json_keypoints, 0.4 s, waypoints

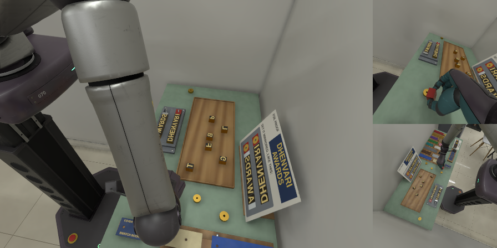R 420 -84 71, -29 3 -96, 11 99 0, 10, tips 15 29 125, 16 64 125, 7 44 64, -10 41 57, -21 41 51. Base. Camera 546 -294 610, -14 67 -73, 98 22 1
{"arm": {"points": [455.1, -88.4, 185.5, 418.6, -99.5, 70.7, 422.1, -69.3, 70.7], "thumb": [15.5, 28.5, 124.5], "index": [15.7, 63.8, 125.5], "middle": [6.9, 44.0, 63.6], "ring": [-10.1, 40.9, 57.1], "little": [-21.5, 40.7, 51.4]}, "base": [0.0, 0.0, 0.000]}

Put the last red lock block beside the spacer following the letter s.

{"arm": {"points": [402.0, -53.1, 192.3, 404.7, -64.3, 72.5, 410.4, -45.1, 72.5], "thumb": [16.6, 37.7, 122.4], "index": [16.2, 55.0, 123.6], "middle": [6.9, 44.8, 62.9], "ring": [-10.1, 41.9, 56.1], "little": [-21.5, 41.7, 50.4]}}
